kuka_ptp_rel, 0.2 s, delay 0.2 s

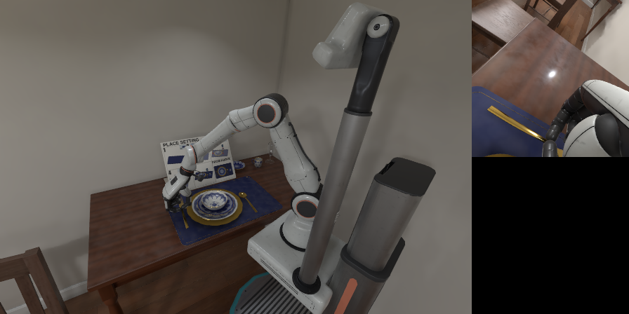R joints -22 25 108 24 41 -88, 544 270 53, -5 -20 -98, 30 93 -20, 0, tips 25 55 154, 27 74 156, 9 62 97, -14 58 87, -30 56 79. Torso joints 453. Base. Camera -213 643 770, 65 -61 -46, -67 -74 4

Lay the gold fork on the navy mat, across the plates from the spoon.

PTP_REL {A1 0.01, A2 1.22, A3 0.08, A4 1.88, A5 -0.90, A6 -1.75}
